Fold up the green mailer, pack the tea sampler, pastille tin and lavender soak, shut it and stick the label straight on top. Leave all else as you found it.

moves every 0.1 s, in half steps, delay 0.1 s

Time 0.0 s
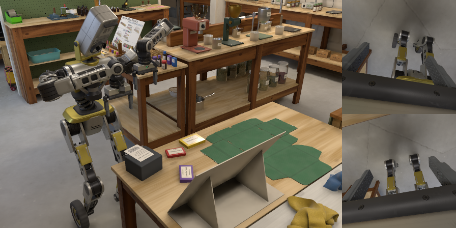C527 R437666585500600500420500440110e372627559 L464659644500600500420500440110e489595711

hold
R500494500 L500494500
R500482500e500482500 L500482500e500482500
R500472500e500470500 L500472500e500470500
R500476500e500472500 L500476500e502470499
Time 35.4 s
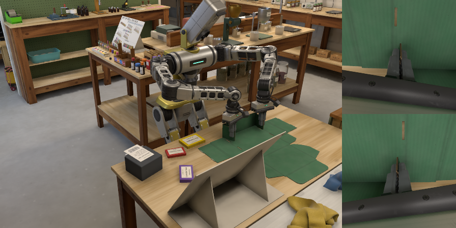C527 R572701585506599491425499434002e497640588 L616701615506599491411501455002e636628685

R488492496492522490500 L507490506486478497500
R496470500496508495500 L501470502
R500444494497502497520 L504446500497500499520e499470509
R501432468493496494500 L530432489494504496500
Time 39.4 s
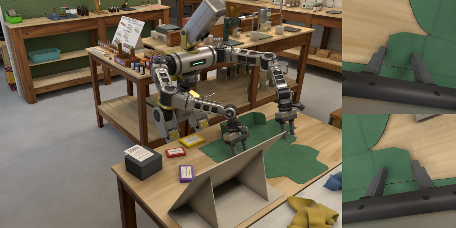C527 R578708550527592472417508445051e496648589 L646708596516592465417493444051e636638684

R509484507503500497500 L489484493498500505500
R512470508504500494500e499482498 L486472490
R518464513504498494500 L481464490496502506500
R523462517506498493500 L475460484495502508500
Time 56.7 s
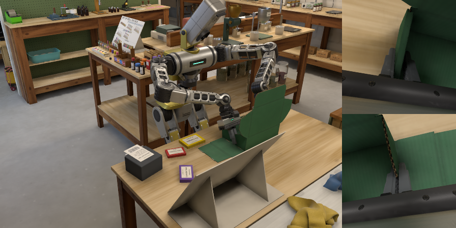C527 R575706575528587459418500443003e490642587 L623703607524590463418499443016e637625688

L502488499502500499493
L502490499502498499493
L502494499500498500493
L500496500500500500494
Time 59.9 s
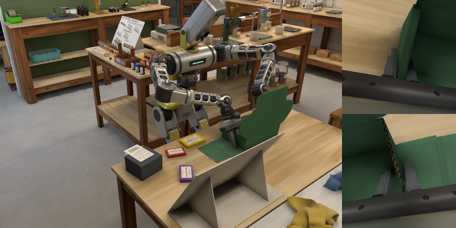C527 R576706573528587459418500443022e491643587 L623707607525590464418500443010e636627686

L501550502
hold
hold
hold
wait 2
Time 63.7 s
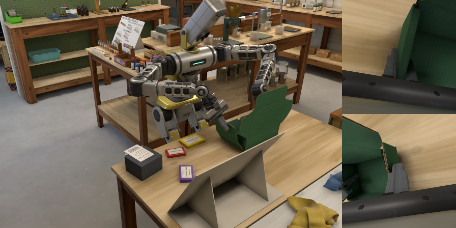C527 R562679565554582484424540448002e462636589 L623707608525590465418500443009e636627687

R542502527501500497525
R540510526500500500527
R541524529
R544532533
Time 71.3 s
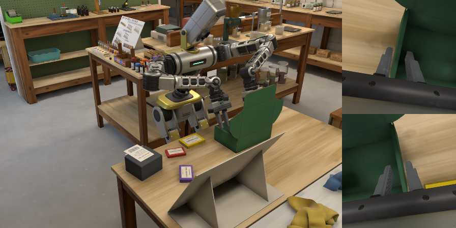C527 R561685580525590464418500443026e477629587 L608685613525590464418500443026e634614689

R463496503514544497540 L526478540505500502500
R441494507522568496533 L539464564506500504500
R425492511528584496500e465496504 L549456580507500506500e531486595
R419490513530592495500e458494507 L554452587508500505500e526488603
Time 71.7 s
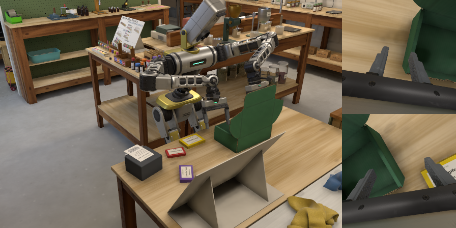C527 R551684581514594468402508480095e473629588 L615680623523592467418500443040e638612698

R419490513530594495500e452498509 L552452587508500505500e520498604
R419492513530594495500e447504511 L552452587509500507500e515508603
R424498514530592495500e442508515 L554452587511500507500e509512599
R430526513528586496500 L554452587510500505500
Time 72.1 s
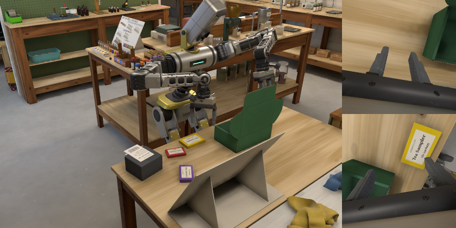C527 R534682584501599486414508550095e463629590 L627669642518594472418499443040e643612722

R440554512525572497500 L551454584510500505500
R467564508515542499500 L543462569508500504500
R490560502504514500500 L532474550506500504500
R500538500 L518486525
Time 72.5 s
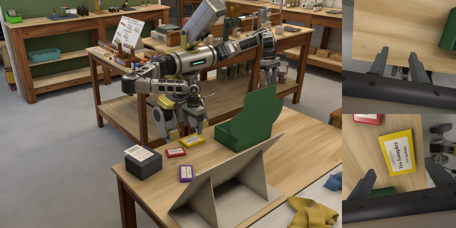C527 R524693586500600500443500582095e452634593 L636660658515596477418500443040e643617740

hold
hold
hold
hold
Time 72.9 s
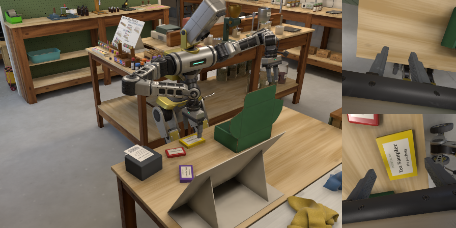C527 R524696586500600500443500582095e452636593 L638659660514597478418499443040e642618742

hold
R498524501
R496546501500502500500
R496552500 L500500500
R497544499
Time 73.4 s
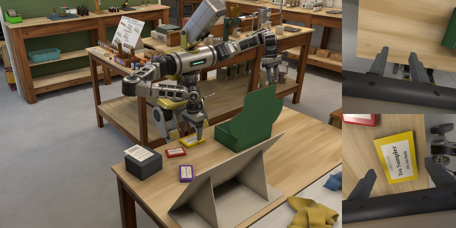C527 R523701586500600500443500582095e452637593 L638659660514597479418500443040e642618742

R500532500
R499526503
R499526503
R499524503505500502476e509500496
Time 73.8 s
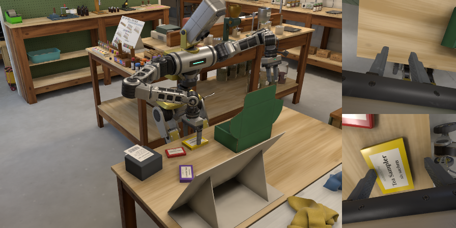C527 R523706586501600498444503583094e452639593 L637658661514597478418499443040e642618742

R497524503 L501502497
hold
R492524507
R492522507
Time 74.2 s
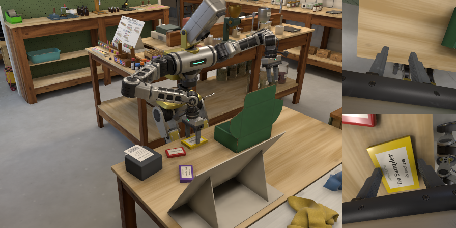C527 R524706585503600496444505583070e451638593 L638659661514597478418499443040e642618742

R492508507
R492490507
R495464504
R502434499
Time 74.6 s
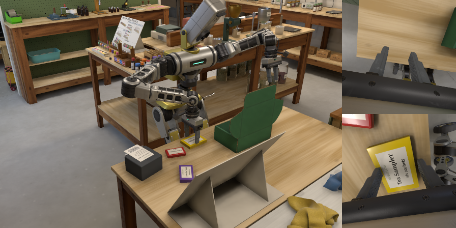C527 R523705586501600499444502583070e451638593 L638659660514597479418500443040e642618742

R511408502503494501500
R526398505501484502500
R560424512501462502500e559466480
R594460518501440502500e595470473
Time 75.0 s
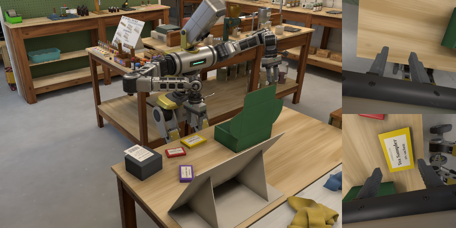C527 R527685587501600499436501577070e454633592 L638659660514597478418500443040e642618742

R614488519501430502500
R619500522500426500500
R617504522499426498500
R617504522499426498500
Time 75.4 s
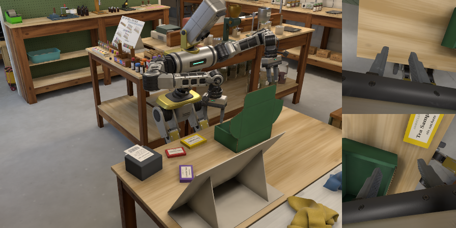C527 R552682591500600500406500534070e477629587 L638659660514597479418500443040e642618742

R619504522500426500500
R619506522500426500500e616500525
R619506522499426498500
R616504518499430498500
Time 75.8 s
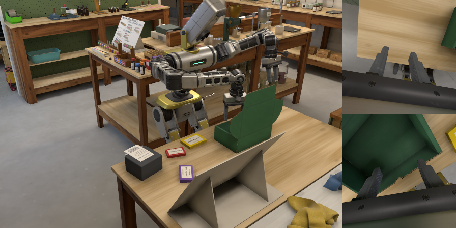C527 R577683596499600500402499479070e503629590 L638659660514597479418500443040e642618742

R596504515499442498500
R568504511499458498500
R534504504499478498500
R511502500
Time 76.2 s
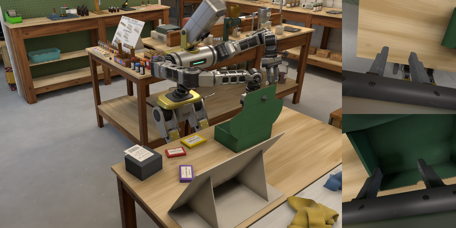C527 R596684600499600501418500443070e523631600 L638659660514597479418500443040e642618742

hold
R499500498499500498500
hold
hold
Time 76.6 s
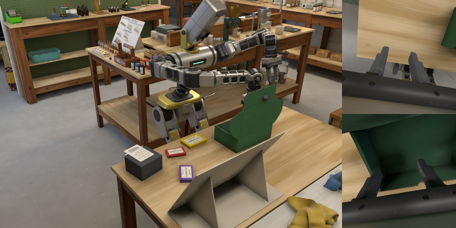C527 R596684600500600500418500442070e524631600 L638659660514597478418500443040e642618742

R472500493500520500525
R439498486500540500500e440488465
R405496480500560500500e408486453
R385494477500574500500
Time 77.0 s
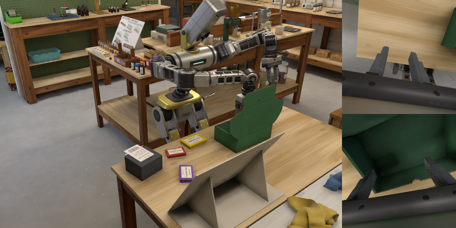C527 R587683598500600500408500460095e517630596 L638659660514597478418499443040e642618742

R375494474500582500500
R373494475503582501500
R373494475503582501500
R373494475501582502500e377496497
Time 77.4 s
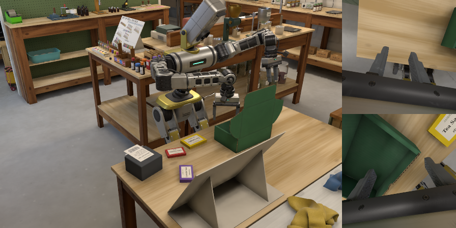C527 R560682592501600500402501519095e491629588 L638659660514597478418499443040e642618742

R373494475501582502500e373494509
R378502475501580502500
R392530479501570502500
R415558483501556502500
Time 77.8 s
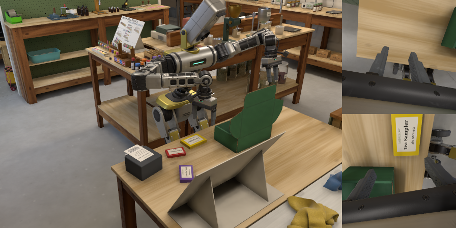C527 R534682587501600500430501572095e464629589 L638659660514597478418499443040e642618742

R452568490501532502500
R483562496
R499538498
hold
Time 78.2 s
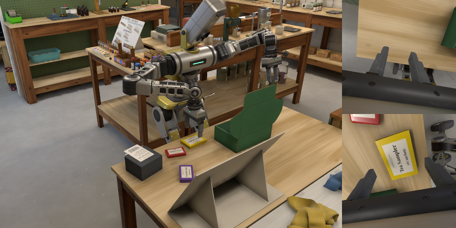C527 R525696585500600500446500584095e453635592 L638659660514597478418499443040e642618742

hold
hold
R501524502500494500500
R501548502500488500500
R501552502500488500500
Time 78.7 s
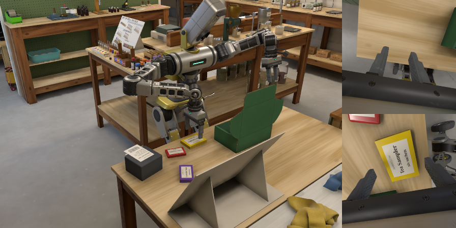C527 R525698585500600500444500583095e454636592 L638659660514597478418500443040e642618742

R500542500e501506497
R500532500
R500522500
hold
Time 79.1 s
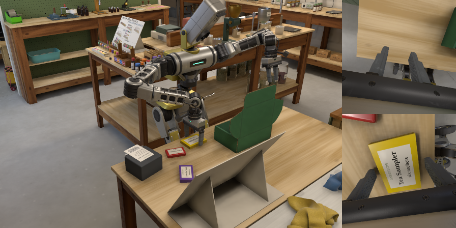C527 R525708585500600500440500580095e455639592 L638659660514597479418500443040e642618742

R500504500
hold
R500500500500500500471
hold
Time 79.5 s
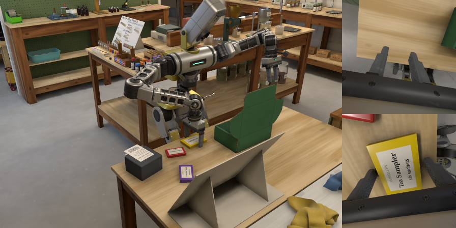C527 R525709585500600500440500580095e455639592 L638659660514597478418500443040e642618742

hold
hold
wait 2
R500494500
R500486500
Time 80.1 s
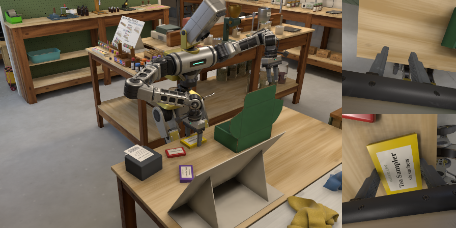C527 R525709585500600500440500580074e455639592 L638659660514597478418500443040e642618742

R500474500
R500462500
R500454500
R500454500
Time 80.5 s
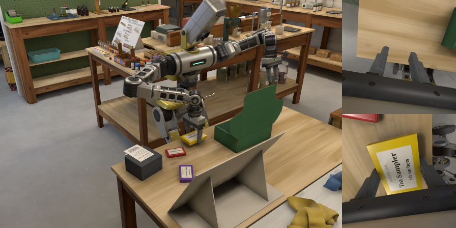C527 R525703585500600500440500580074e454638592 L638659660514597479418500443040e642618742

R500466500
R500484500
hold
R500500500
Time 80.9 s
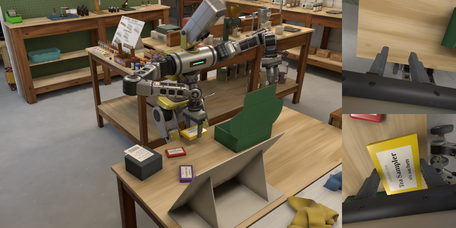C527 R525697585500600500440500580074e453635592 L638659660514597478418500443040e642618742

hold
R500484500
R500456500
R520438503500486500500
R558434512500464500500
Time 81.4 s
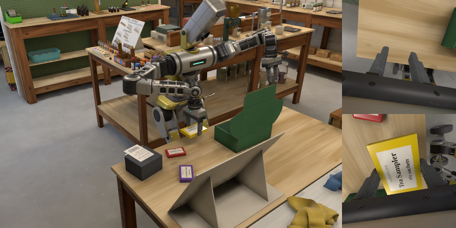C527 R525692585500600500440500580074e453634592 L638659660514597479418500443040e642618742

R592450519500444500500e587468476
R613478522500430500500
R622500523500424500500
R624506524500424500500
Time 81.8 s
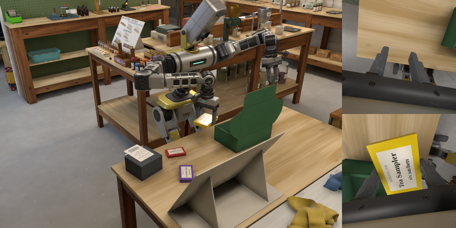C527 R543682589500600500414500552074e471629588 L638659660514597478418500443040e642618742

R624504524500424500500
R625504526499422498500e622498518
R625506526499422498500
R626504523499422498500
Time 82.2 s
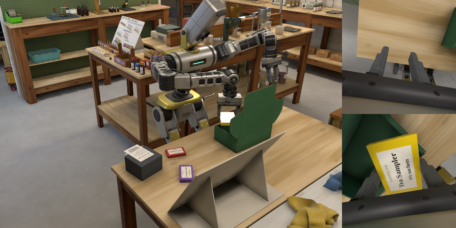C527 R570683594499600500400499496074e498629589 L638659660514597479418500443040e642618742

R612504520499432498500
R585504515499448498500
R552502508499466498500
R522500502
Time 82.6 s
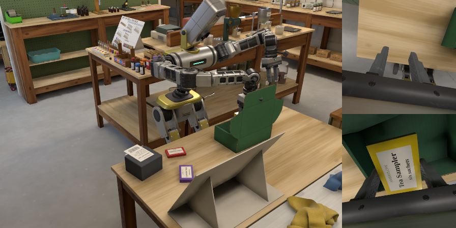C527 R593684599499600500415499448074e522631599 L638659660514597479418500443040e642618742

hold
hold
hold
hold
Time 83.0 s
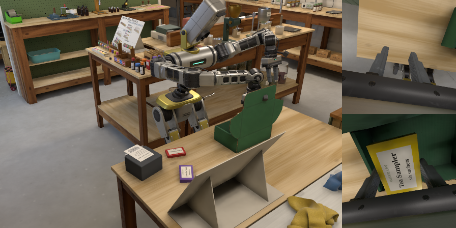C527 R596684600500600500418500443074e524631600 L638659660514597478418500443040e642618742

R499524498500502500500
R501552497500504500500
R501578497e502534499
R500588500e503536501
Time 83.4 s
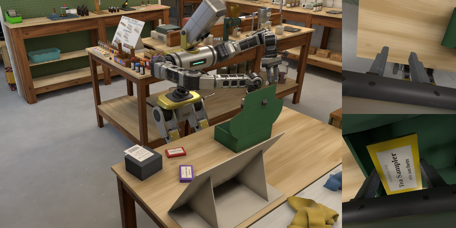C527 R596691599500600500417500444074e524634600 L638659660514597478418500443040e642618742

R500576500
R500554500
R500536500
R500524500
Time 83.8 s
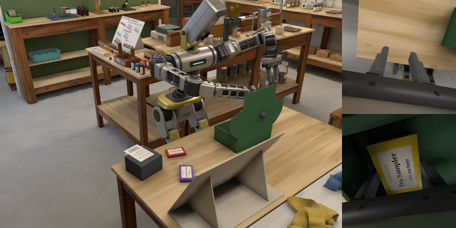C527 R596706599500600500417500444074e525641601 L638659660514597478418500443040e642618742

R500510500
hold
hold
hold
R500500500500500500513
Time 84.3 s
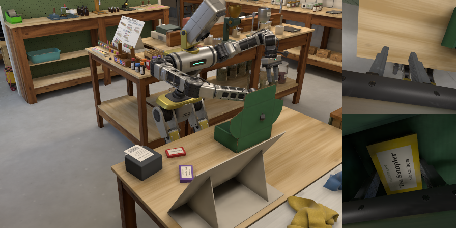C527 R596708599500600500417500444074e525643601 L638659660514597478418500443040e642618742

hold
hold
hold
R500492500
R500478500
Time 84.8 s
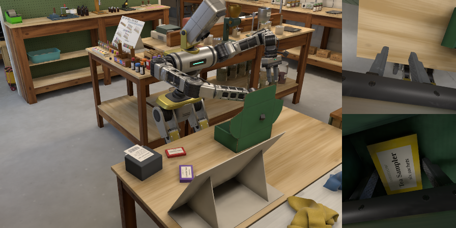C527 R596708599500600500417500444087e525643601 L638659660514597478418500443040e642618742

R500452500
R500422500
R500404500
R500398500e499444503
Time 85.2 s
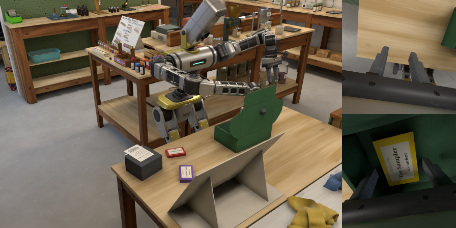C527 R596698599500600500417500444087e524638600 L638659660514597479418500443040e642618742

R474422488500490500489
R429462471500472500500
R394492456501460502500
R386498453501456502500
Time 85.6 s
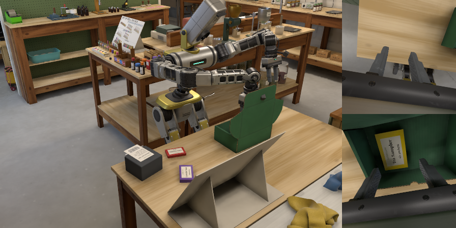C527 R589682597500600499423500436076e517630596 L638659661514597478418499443040e642618742

R387500455502456499500e386500464
R387500455502456499500e386498475
R386500453501456502500
R386500453501456502500
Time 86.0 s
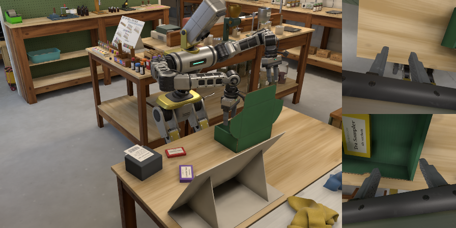C527 R565681586501600500448500415076e492630588 L638659660514597478418499443040e642618742

R387498455501456502500
R387498455501458502500
R389498454501458502500e400502518
R389500454500456500500e407502524
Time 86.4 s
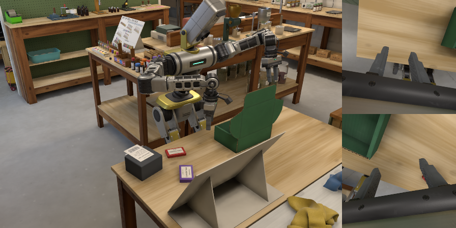C527 R540681576500600500478500402076e469632588 L638659660514597478418499443040e642618742

R387500455498456501500e411508529
R387500455499456503500e422510531
R398518457501460502500e435512531
R416552465500468500500e449518528
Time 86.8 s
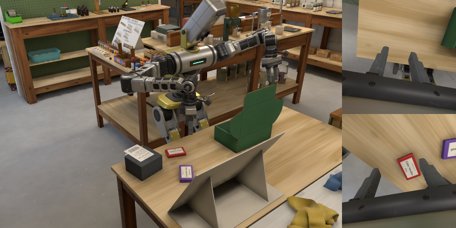C527 R515681566500600500511500401076e449633594 L638658660514597478418500443040e642617742

R445568478500478500500e463516522
R478566491
R497548497
R502522499
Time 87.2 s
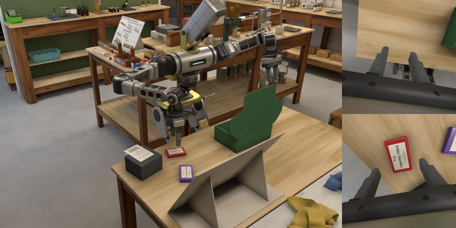C527 R503693561501600500528500404076e441637598 L638659660514597478418500443040e642618742

hold
hold
hold
R498524501
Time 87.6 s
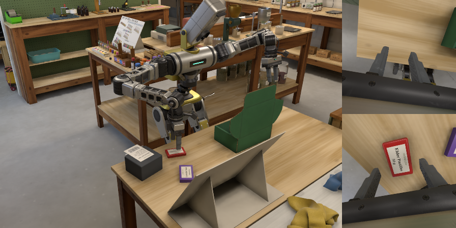C527 R503696561500600500527500404076e441638598 L638659660514597478418500443040e642618742

R496546501500502500500
R496552501
R500542500
R500532500
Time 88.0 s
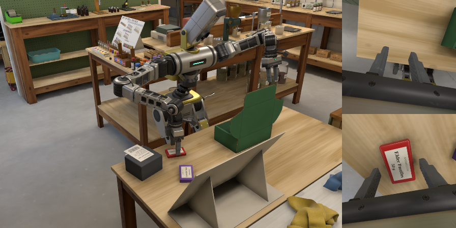C527 R502705561500600500526500404076e441640598 L638659660514597479418500443040e642618742

R500524500
R500512500
R500504500500500500471
hold
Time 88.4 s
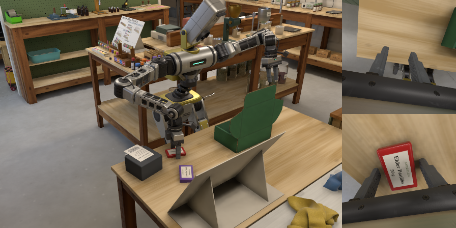C527 R502709561500600500526500404076e442641598 L638659660514597479418500443040e642618742

hold
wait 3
R500498500
R500486500
R500470500
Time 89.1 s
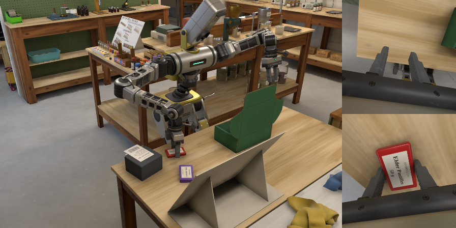C527 R502709561500600500526500404055e442641598 L638659660514597479418500443040e642618742

R500450500
R502432499500502500500
R510408505500506500500
R527394509500512500500e514470493
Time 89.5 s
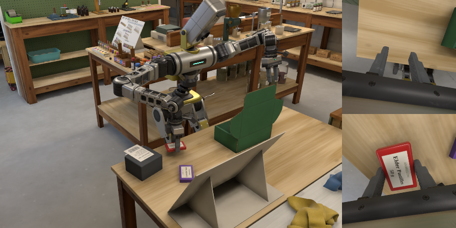C527 R503697561500600500525500403055e441638598 L638659660514597479418500443040e642618742

R563420521500530500500e542472476
R600460533501546502500e571482463
R617488539501554502500e590486460
R622500540500558500500
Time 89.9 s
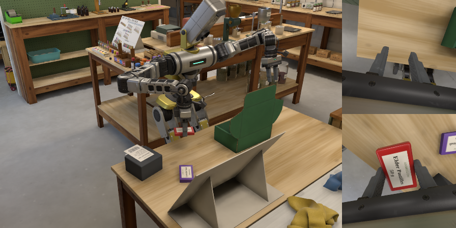C527 R515683566500600500505500400055e450634594 L638659660514597478418500443040e642618742

R622502540499558498500
R622504542499558498500
R622504542499558498500
R622502540499558498500e609494495
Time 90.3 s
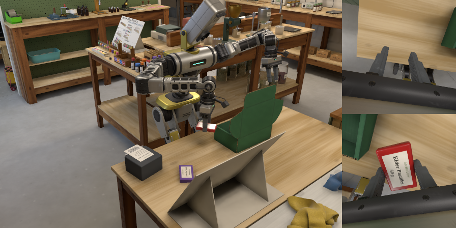C527 R542683574499600500462500407055e472632587 L638659660514597479418500443040e642618742

R620502540499558498500e611490505
R615504540500556500500e613492515
R596504533500546500500
R569502523499534498500
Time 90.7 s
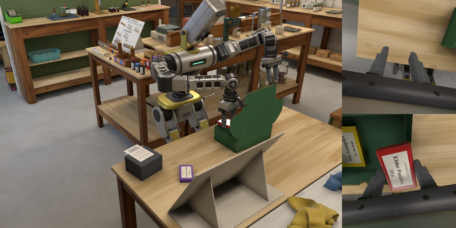C527 R568684584499600500427499432055e497631589 L638659660514597479418500443040e642618742

R534500511499518498500
hold
hold
R499500498
